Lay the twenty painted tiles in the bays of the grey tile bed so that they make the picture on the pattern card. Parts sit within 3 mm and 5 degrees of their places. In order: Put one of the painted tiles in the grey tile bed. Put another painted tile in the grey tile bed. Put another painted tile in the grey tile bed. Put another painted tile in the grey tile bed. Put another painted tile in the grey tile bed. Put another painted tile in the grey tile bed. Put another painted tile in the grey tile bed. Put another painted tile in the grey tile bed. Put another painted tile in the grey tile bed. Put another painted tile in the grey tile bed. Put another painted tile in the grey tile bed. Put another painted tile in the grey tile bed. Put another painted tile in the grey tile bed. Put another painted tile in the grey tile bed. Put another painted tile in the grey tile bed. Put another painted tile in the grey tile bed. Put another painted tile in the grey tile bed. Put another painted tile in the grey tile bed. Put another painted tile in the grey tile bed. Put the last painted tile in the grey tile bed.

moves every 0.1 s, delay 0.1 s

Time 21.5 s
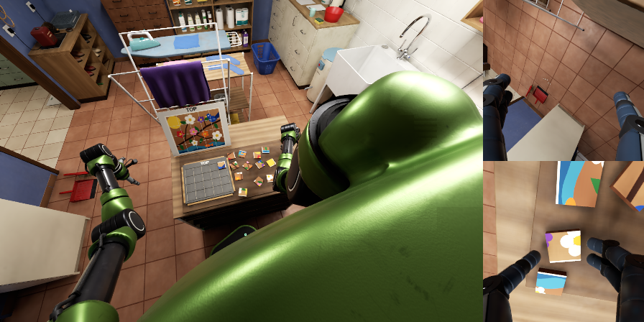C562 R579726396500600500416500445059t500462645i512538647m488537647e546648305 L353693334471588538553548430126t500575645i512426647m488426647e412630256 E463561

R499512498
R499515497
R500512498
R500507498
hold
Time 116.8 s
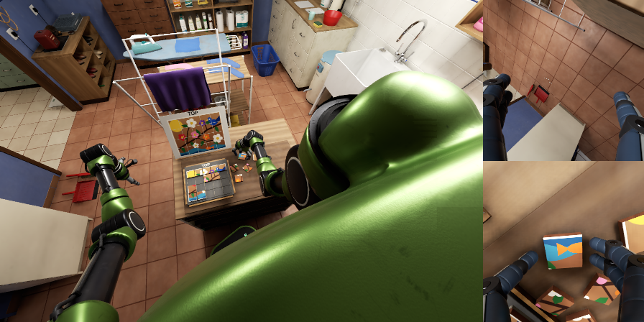C562 R502738387500600500597500475066t500458645i512541647m488541646e533649303 L353693334471588538553548430126t500575645i512426647m488426647e412630256 E463561

hold
hold
Rt500505500i500495500m500495500
hold
Rt500505500
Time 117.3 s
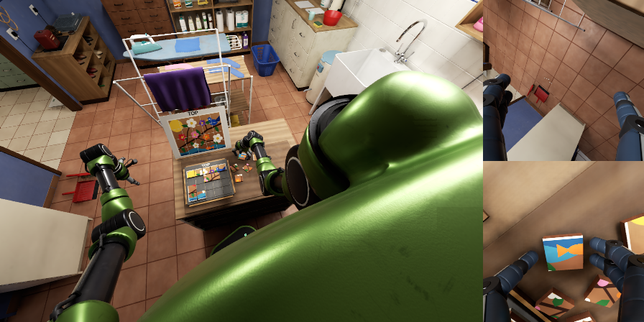C562 R502739387500600500597500474065t500459645i512541646m488541646e533649304 L353693334471588538553548430126t500575645i512426647m488426647e412630256 E463561

Rt500505500i500495500m500495500
Rt500505500i500495500m500495500
Rt500505500i500495500m500495500
Rt500504500i500495500m500495500
Rt500504500i500495500m500495500
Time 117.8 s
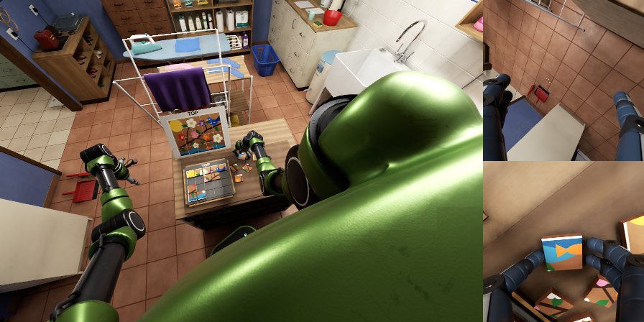C562 R502739387500600500597500474053t500467645i512538647m488536647e533649304 L353693334471588538553548430126t500575645i512426647m488426647e412630256 E463561

Rt500504500i500495500m500495500
R500499499t500504500i500499500m500495500
R500492499t500499500m500499500
R499484498500499500500t500502499i500498499m500497499
R497473494500491500500t500506499i500495499m500495499
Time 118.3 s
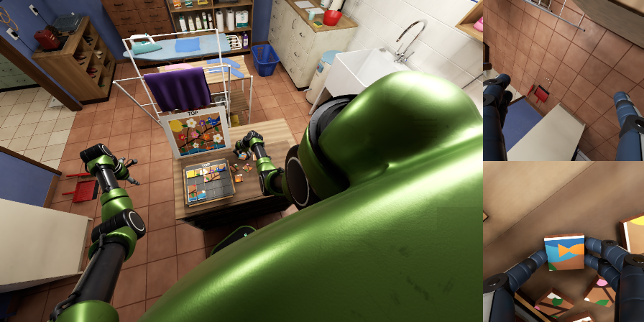C562 R502739387500600500597500475047t500470645i512536647m488533647e533649303 L353693334471588538553548430126t500575645i512426647m488426647e412630256 E463561

R494468488500482499500t500509498i500493499m500493499
R490471479500468499500t500508498i500494499m500494499
R486479472500457498500t500500502i500498501m500498501
R482488467500448497500t500501502i500497501m500497501
R485494474500457498500t500501502i500497501m500497501
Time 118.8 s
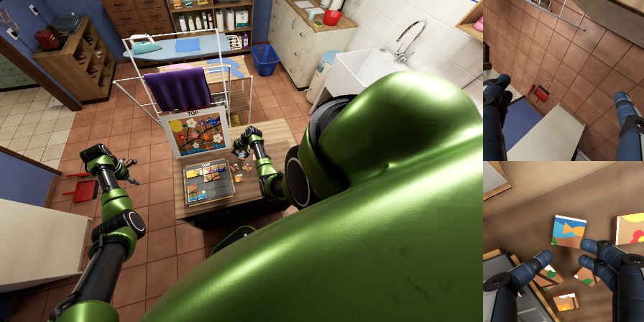C562 R499728381501600501600499504032t500478644i512529646m488526646e533650299 L353693334471588538553548430126t500575645i512426647m488426647e412630256 E463561

R491498484t500504500i500496500m500495500
R497499493499489500500t500505500i500495500m500495500
Rt500505500i500495500m500495500
Rt500505500i500495500m500495500
Rt500505500i500495500m500495500
